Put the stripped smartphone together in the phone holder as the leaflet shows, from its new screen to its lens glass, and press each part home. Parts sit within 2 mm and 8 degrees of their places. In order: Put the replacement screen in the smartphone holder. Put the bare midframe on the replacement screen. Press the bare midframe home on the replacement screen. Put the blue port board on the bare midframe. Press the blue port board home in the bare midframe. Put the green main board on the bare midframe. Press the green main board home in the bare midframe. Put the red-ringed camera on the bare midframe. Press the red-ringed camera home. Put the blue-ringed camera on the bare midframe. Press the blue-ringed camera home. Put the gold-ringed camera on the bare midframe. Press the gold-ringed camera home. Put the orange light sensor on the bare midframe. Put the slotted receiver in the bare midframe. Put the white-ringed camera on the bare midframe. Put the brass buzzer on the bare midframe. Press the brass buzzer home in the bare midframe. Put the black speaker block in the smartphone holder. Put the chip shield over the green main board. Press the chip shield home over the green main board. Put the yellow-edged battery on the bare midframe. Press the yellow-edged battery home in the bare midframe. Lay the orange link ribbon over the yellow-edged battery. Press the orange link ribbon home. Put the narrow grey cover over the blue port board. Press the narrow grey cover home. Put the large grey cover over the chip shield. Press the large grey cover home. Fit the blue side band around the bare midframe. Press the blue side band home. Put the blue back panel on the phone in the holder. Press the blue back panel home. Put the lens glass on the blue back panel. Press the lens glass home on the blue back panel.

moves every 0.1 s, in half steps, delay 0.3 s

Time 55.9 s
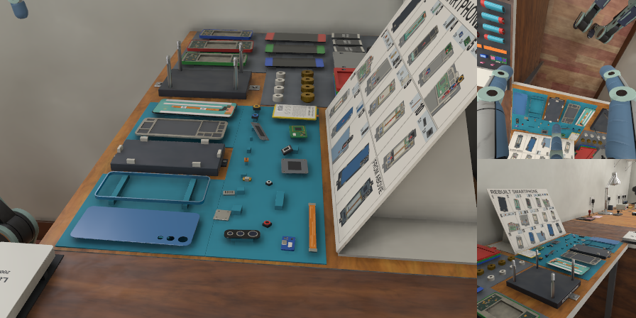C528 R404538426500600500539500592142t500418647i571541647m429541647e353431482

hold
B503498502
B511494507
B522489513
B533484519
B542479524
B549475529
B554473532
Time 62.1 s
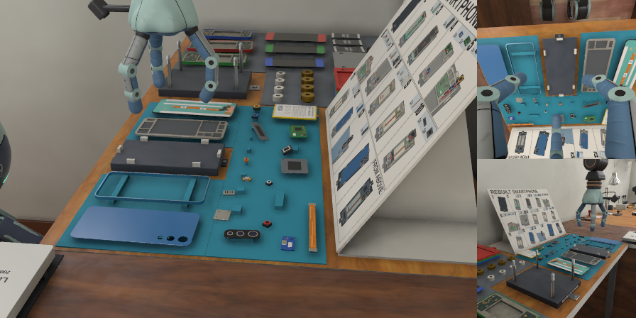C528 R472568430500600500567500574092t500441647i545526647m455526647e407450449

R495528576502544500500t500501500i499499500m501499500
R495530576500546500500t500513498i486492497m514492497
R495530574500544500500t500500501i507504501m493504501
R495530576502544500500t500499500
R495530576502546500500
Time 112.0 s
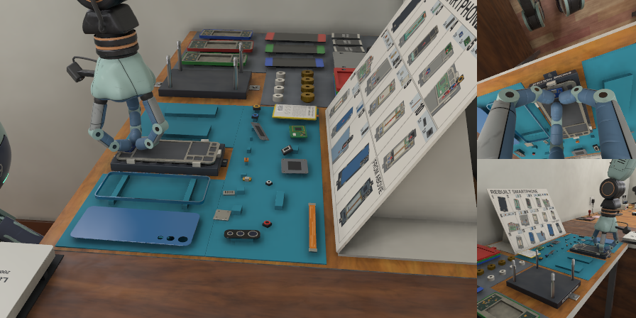C528 R457592432506600497584496555010t500487632i511507632m488507632e414453447

Ri501500501
hold
hold
Rt500499502i501500501
R500500500
R500496500
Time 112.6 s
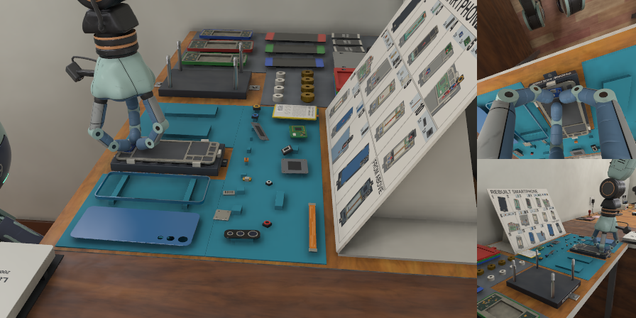C528 R457592433506600497583496556012t500486632i512507632m488507633e414453447

R500496498496504503500
R497496496489510506500t500499500
R497498494485516507500t500500499
R497498492483516507500
R499500494487512506500t500501499
R500502498
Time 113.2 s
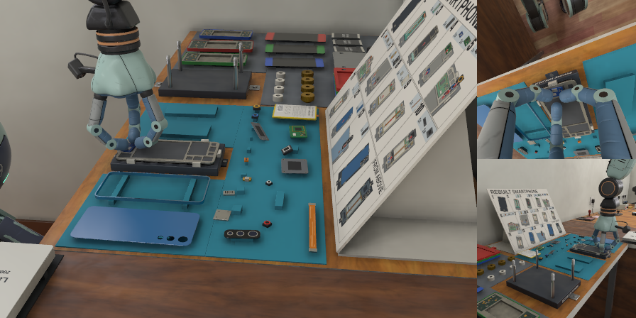C528 R456591432503600491586502551013t500485634i512507633m488507633e413452448

R500504498
R498504500
hold
R498502500
hold
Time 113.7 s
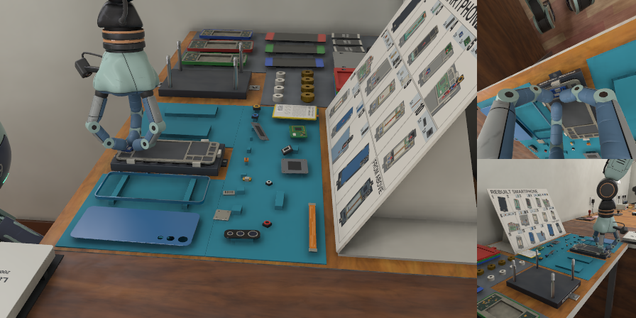C528 R456592431499599484589508545012t500486633i512507633m488507633e415453449

hold
hold
R498502500
Ri501500500
hold
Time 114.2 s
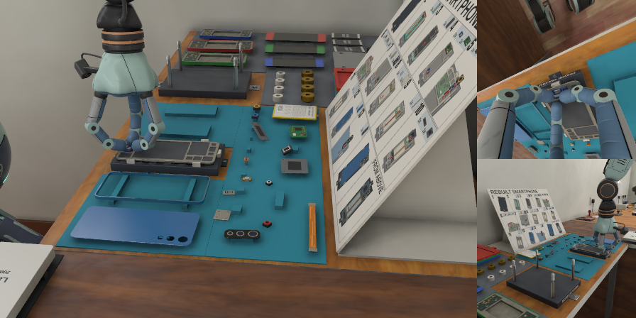C528 R456592431499599484589508545012t500486633i512507632m488507633e415453449

hold
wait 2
R502500502i502500501
hold
R501500504
R501502504i501501502
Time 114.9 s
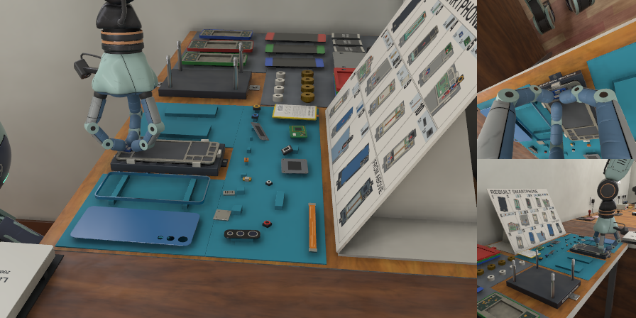C528 R455592431499599484589508545012t500486632i511507632m488507633e415453449

R503502504
hold
R500500502
R500502502
hold
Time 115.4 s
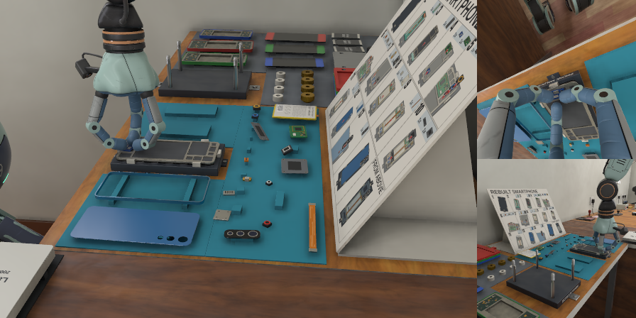C528 R456592432499599484589508545012t500486632i512507632m488507633e415453449

hold
hold
hold
Ri502502502
hold
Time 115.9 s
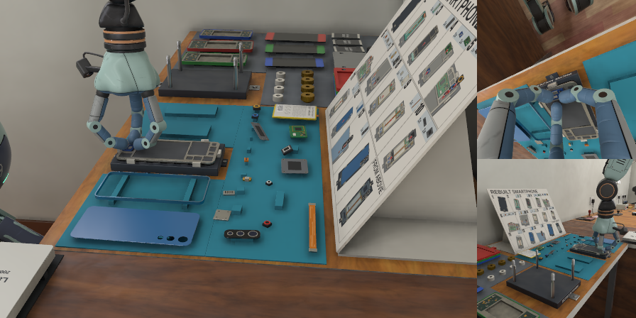C528 R456592432499599484589508545011t500486632i511506632m488507633e415453449

Ri503502502
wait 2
R500496500
R500492500502500498500
R503494495511500494500
R504498489523500490500i499500499
R505500483528500485500i498499499
R507500484525498483500
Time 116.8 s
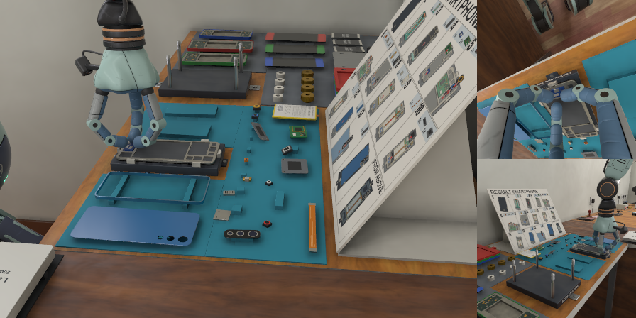C528 R456591432500599486589506545013t500486632i514508634m488507633e414453450

R506502491516498489500
R504506497
R500506502
hold
R500502502
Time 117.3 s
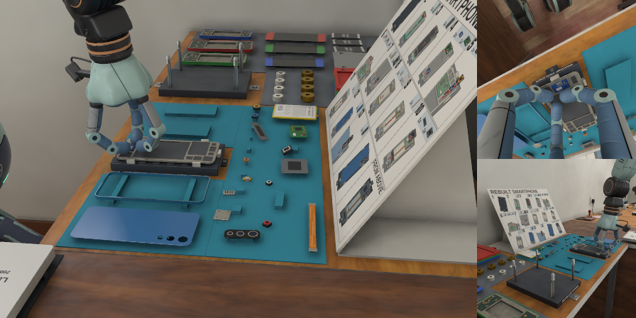C528 R458591429511599505588488545012t500486632i512507633m488507633e413453445

R501500504
R501500504
R501500504
hold
R500500502
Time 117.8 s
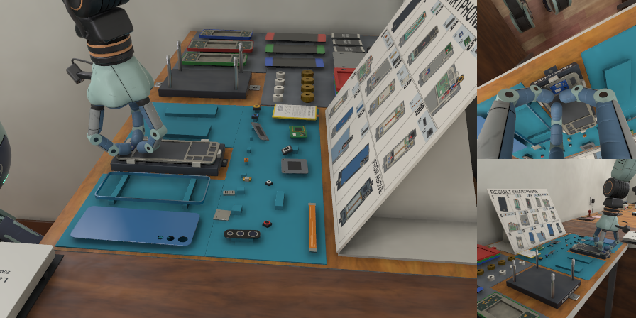C528 R458592430511599505588488545012t500486632i512507633m488507633e413453445

hold
hold
hold
hold
hold
